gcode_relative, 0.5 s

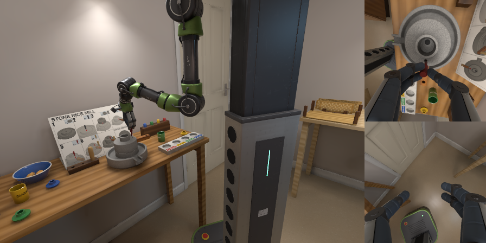R 410 -346 249, 47 -17 -86, -34 -94 -1, 64, tips 0 -41 145, 12 40 147, -12 40 146. L 320 503 188, -6 -6 -100, 88 46 -8, 5, tips 0 11 144, 12 -9 146, -12 -12 146. Base. Camera -669 453 511, 92 -24 -31, -27 -96 -6

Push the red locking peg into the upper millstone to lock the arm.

T1 G91 G1 X0.0 Y0.0 Z0.0 A0.0 B0.0 C0.0 S63.8
T2 G91 G1 X0.3 Y-0.3 Z-10.8 A0.0 B0.0 C0.0 S0.0
T2 M100 (middle) 0.0 1.2 -0.7
